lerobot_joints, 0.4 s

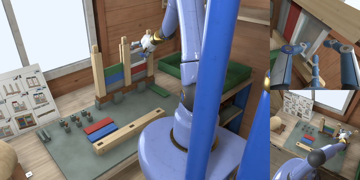R joints 33 28 0 110 -71 -28 48, 633 -233 1059, 83 0 -56, 56 1 83, 41, tips 0 -22 147, 27 17 146, -27 17 147. Torso joints 580. Base. Camera -272 500 1519, 67 -52 -53, -63 -78 -3
{"j1.pos": 32.7, "j2.pos": 28.4, "j3.pos": 0.2, "j4.pos": 110.3, "j5.pos": -71.2, "j6.pos": -27.9, "j7.pos": 48.3, "grip.pos": 29, "thumb_x.pos": 0.0, "thumb_y.pos": -22.2, "thumb_z.pos": 147.0, "index_x.pos": 27.0, "index_y.pos": 17.2, "index_z.pos": 146.5, "middle_x.pos": -26.7, "middle_y.pos": 16.9, "middle_z.pos": 146.7, "t1.pos": 580.5, "forward.pos": 0.0, "left.pos": 0.0, "turn_left.pos": 0.0}

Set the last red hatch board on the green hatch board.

{"j1.pos": 33.4, "j2.pos": 23.1, "j3.pos": -0.6, "j4.pos": 119.5, "j5.pos": -72.8, "j6.pos": -27.9, "j7.pos": 47.0, "grip.pos": 59, "thumb_x.pos": 0.0, "thumb_y.pos": -46.3, "thumb_z.pos": 146.8, "index_x.pos": 45.2, "index_y.pos": 26.0, "index_z.pos": 146.3, "middle_x.pos": -44.7, "middle_y.pos": 25.7, "middle_z.pos": 146.5, "t1.pos": 580.5, "forward.pos": 0.1, "left.pos": 0.0, "turn_left.pos": 0.0}
